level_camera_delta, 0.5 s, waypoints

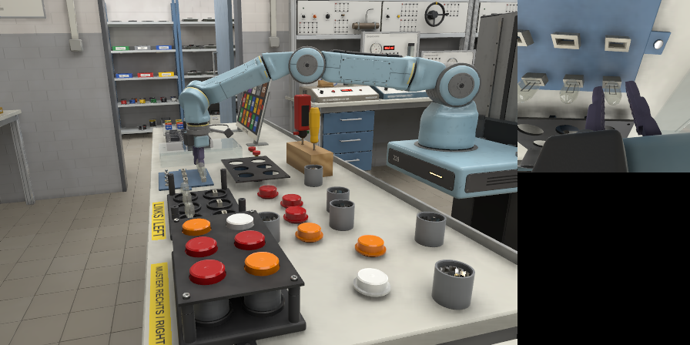R -184 298 1141, -1 100 1, -50 -1 86, 27. Base. Camera 335, -1 28 96, 100 3 0

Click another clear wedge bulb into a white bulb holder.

R500500500500500501483 B500499500
